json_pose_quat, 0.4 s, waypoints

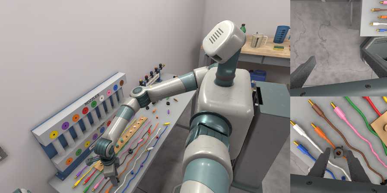R 481 268 24, 0 0 -100, 52 -85 0, 46. L 397 603 261, 0 0 -100, 0 -100 0, 128. Base. Camera 76 613 876, 38 -73 -57, -91 -40 -9
{"right": {"position": [0.481, 0.268, 0.024], "rotation": [0.001, 0.963, 0.270, -0.001], "gripper": 0.046}, "left": {"position": [0.397, 0.603, 0.261], "rotation": [0.001, 1.000, 0.001, -0.001], "gripper": 0.128}, "base": [0.000, 0.000, 0.000]}

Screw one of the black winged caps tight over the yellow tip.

{"right": {"position": [0.481, 0.268, 0.017]}, "left": {"position": [0.397, 0.602, 0.261]}}
